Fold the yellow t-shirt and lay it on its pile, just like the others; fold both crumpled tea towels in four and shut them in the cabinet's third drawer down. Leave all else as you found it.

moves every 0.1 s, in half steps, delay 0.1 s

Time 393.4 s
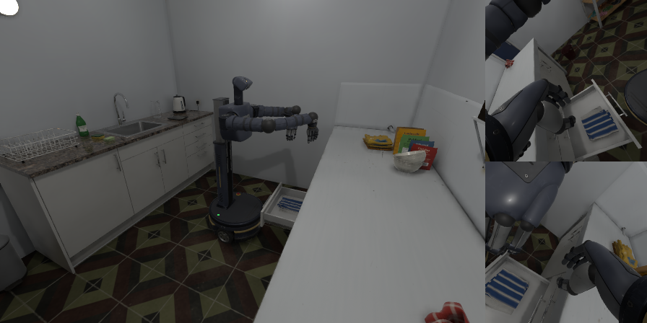C524 R623630634500600500541500591028t515525624i521568625m504568626r488569621l473571609e541589588 L590630650500600500542500591029t515475624i521432625m504432625r487431622l472430609e605600747

hold
hold
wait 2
B500500496
B500500489
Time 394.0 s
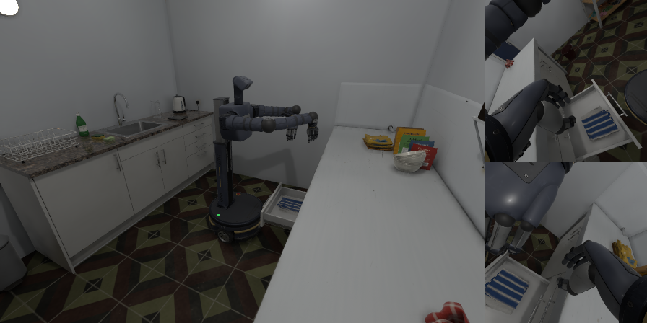C524 R623630634500600500541500591028t515525624i521568625m504568626r488569621l473571609e541588588 L590630650500600500542500591029t515475624i521432625m504432625r487431622l472430609e605600747

B500500481
B500500474
R499498497 B500500467
R499498497 B500500461
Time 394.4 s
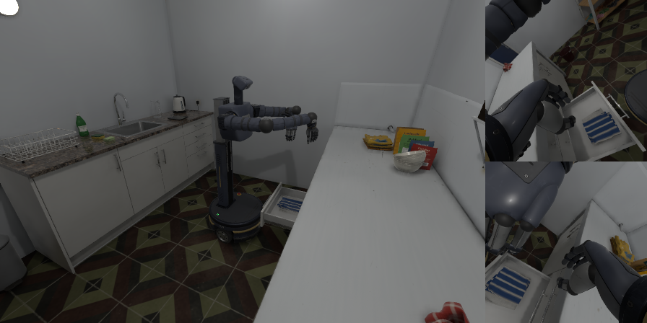C524 R620630625500600500547500588028t515525624i521568625m504568626r488569621l473571609e533588584 L587630643500600500547500588029t515475624i521432625m504432625r487431622l472430609e609600738

L498500499 B500500455
B500500450
R498500499 B500500444
L498498499 B500500439
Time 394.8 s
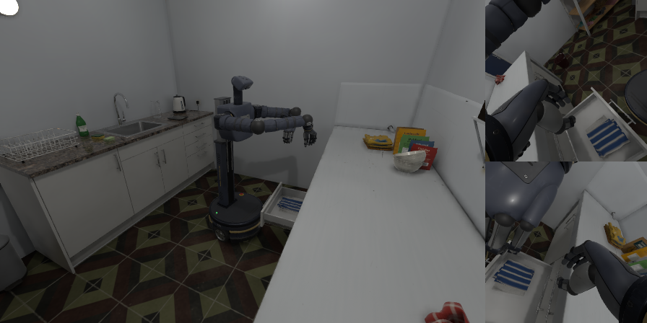C524 R611629609500600500557500582028t515525624i521568625m504568626r488569621l473571609e522588579 L581630631500600500557500582029t515475624i521432625m504432625r487431622l472430609e613600724

B500500434
R498498499 L498498499 B500500430
B500500427
R498498499 L498500499 B500500423
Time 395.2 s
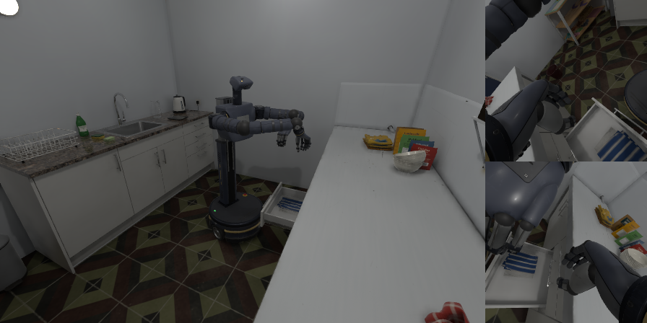C524 R590630582500600500574500567028t515525624i521568625m504568626r488569621l473571609e493588572 L565630611500600500574500567029t515475624i521432625m504432625r487431622l472430609e617600690

B500500420
R498500499500502500500 B500500418
B500500417
B500500415
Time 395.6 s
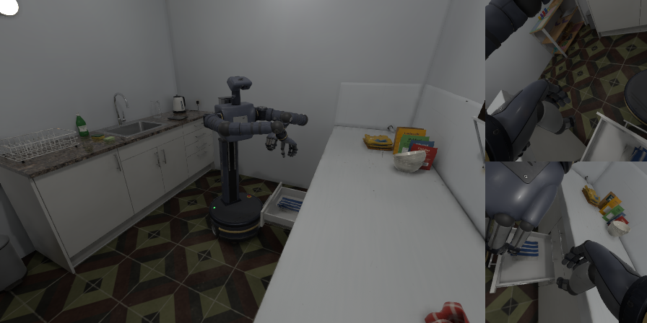C524 R560630559500600500588500547028t515525624i521568625m504568626r488569621l473571609e463588573 L543630593500600500588500547029t515475624i521432625m504432625r487431622l472430609e613600657

B500500415
B500500415
B500500416
B500500417
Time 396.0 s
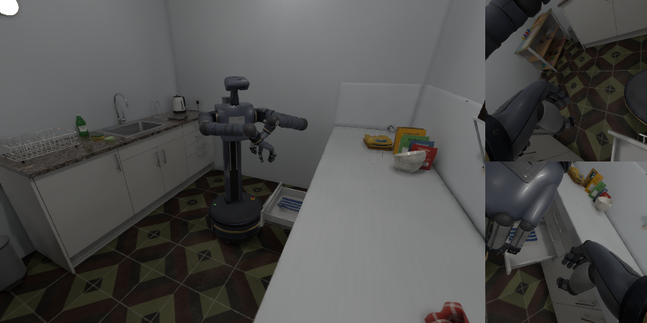C524 R525630544500600500597500523028t515525624i521568625m504568626r488569621l473571609e434588582 L517630581500600500597500523029t515475624i521432625m504432625r487431622l472430609e601600625

B500500419
B500500421
B500500424
B500500428
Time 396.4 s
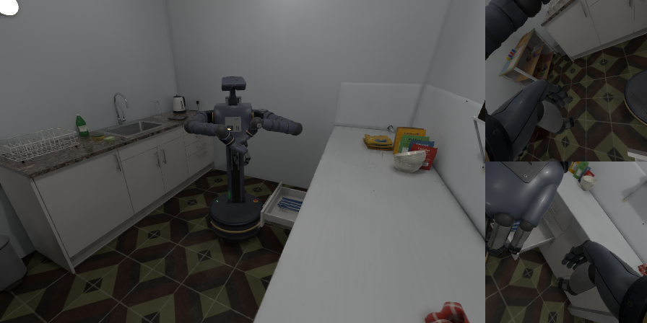C524 R488630538500600500600500499028t515525624i521568625m504568626r488569621l473571609e410589596 L489630576500600500600500499029t515475624i521432625m504432625r487431622l472430609e582600599

B500500432
R502498501 B500500436
B500500441
B500500447
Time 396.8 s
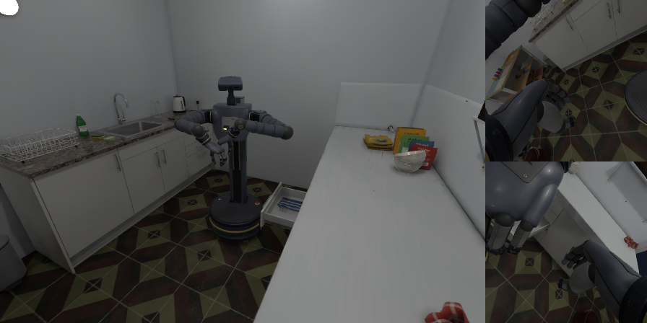C524 R458630540500600500598500479028t515525624i521568625m504568626r488569621l473571609e393588612 L466630577500600500598500479029t515475624i521432625m504432625r487431622l472430609e562600581

R502500501 B500500453
B500500459
B500500465
R502500501500498500500 B500500472
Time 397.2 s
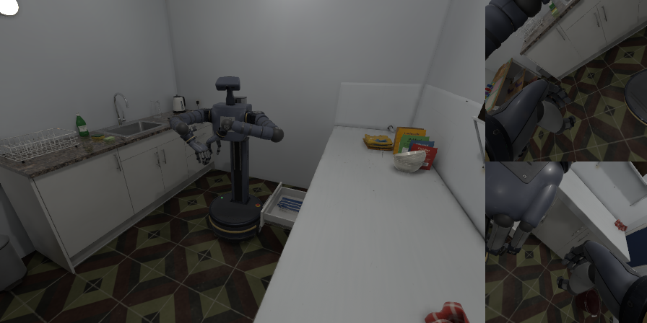C524 R437630545500600500594500466028t515525624i521568625m504568626r488569621l473571609e384588624 L451630580500600500594500466029t515475624i521432625m504432625r487431622l472430609e548600572

L503498499 B500500478
R503498499 B500500485
R503498499 L503500499 B500500492
B502500498
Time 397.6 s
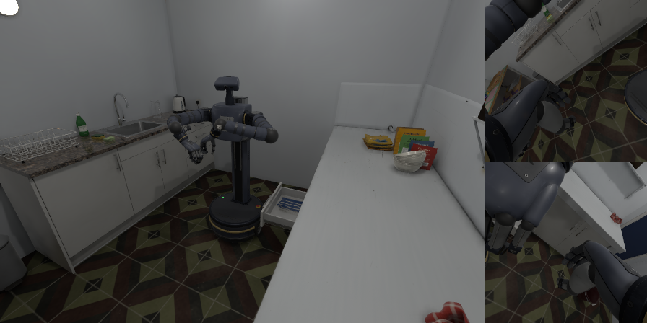C524 R429629548500600500592500461028t515525624i521568625m504568626r488569621l473571609e381589628 L444630582500600500592500460029t515475624i521432625m504432625r487431622l472430609e542600569

R503500499 L502500501 B510500501
B520500501
B531500500
L496504494503500499500 B541500500
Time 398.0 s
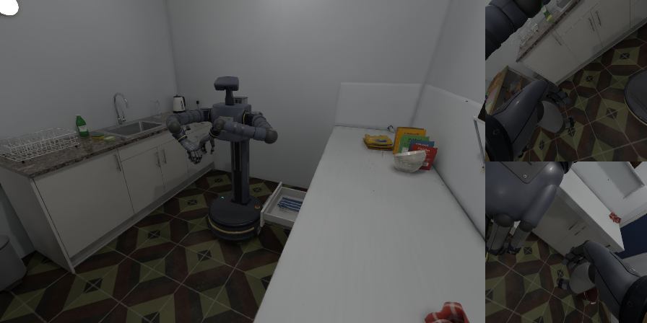C524 R427629543500600500592500461028t515525624i521568625m504568626r488569621l473571609e378589621 L443629577500600499592500460029t515475624i521432625m504432625r487431622l472430609e539600562

B549500500
B556500500
B561500500
L499500497 B565500500
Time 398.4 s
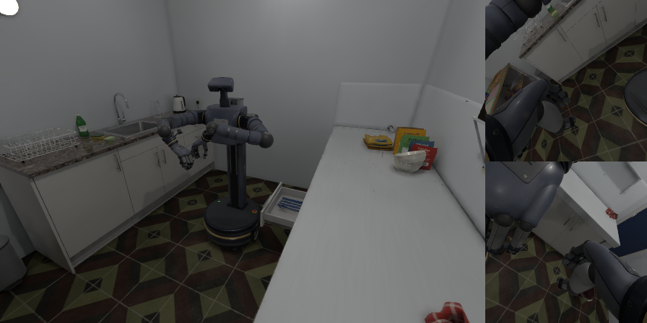C524 R417629523500600500592500461028t515525624i521568625m504568626r488569621l473571609e368589600 L433629557500600500592500460029t515475624i521432625m504432625r487431622l472430609e528600541

B566500500
B566500500
B564500500
B560500500
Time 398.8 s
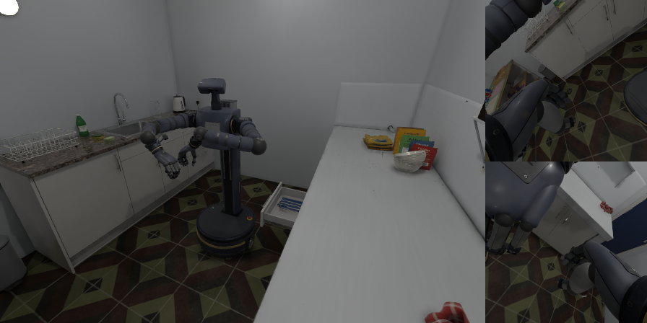C524 R406630500500600500592500461028t515525624i521568625m504568626r488569621l473571609e358589581 L421630534500600500592500460029t515475624i521432625m504432625r487431622l472430609e519600522

B554500500
B547500500
B539500500
B529500500
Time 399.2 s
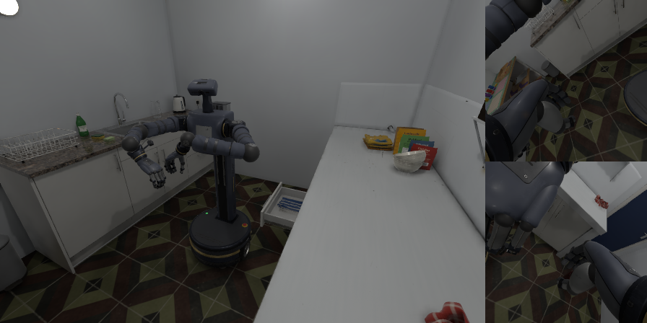C524 R394630476500600500592500461028t515525624i521568625m504568626r488569621l473571609e346589556 L410630511500600501592500460029t515475624i521432625m504432625r487431622l472430609e507600497

B519500500
B508500500
B504500503
B506500508
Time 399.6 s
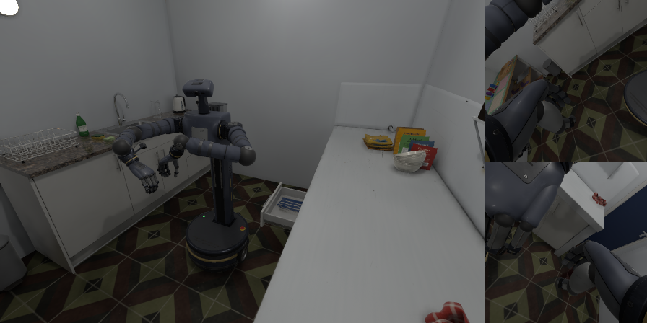C524 R391630470500600500592500461028t515525624i521568625m504568626r488569621l473571609e344589551 L407630504500600501592500460029t515475624i521432625m504432625r487431622l472430609e504600492

B512500516
R498504495 B518500524
B523501531
R502502496 L502502496 B528501537
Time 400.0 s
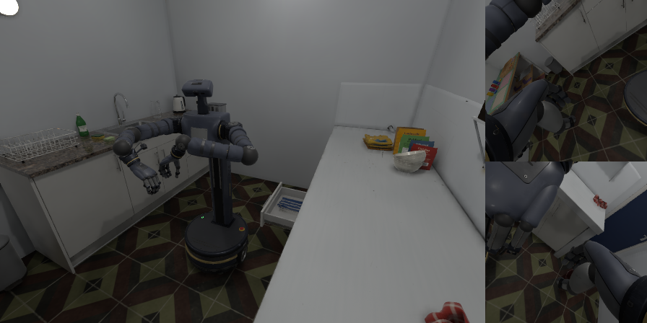C524 R397629463500600500594500466028t515525624i521568625m504568626r488569621l473571609e345589538 L410630498500600500594500465029t515475624i521432625m504432625r487431622l472430609e510600490

B533501542
B537501547
R501502498 B542502554
B546502560
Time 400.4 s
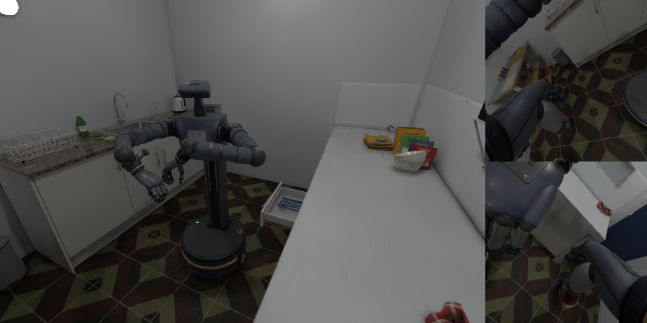C524 R411629444500600500598500479028t515525624i521568625m504568626r488569621l473571609e351589510 L420630481500600500598500478029t515475624i521432625m504432625r487431622l472430609e520600486

B550503564
R503500499 L504500500 B553503568
L504500500500498500500 B556504572
B558504575
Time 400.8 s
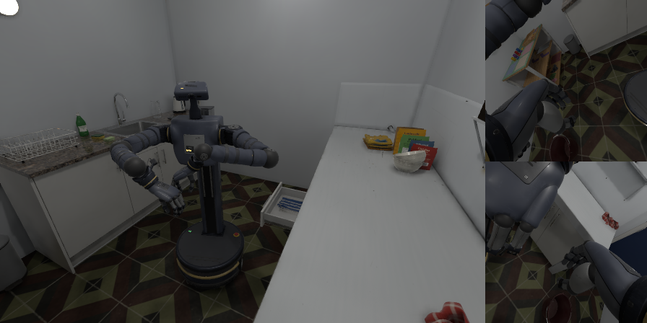C524 R434630423500600500600500496028t515525624i521568625m504568626r488569621l473571609e361589482 L436630461500600500600500495029t515475624i521432625m504432625r487431622l472430609e532600483

B561505578
B563505579
B564505581
B565505582
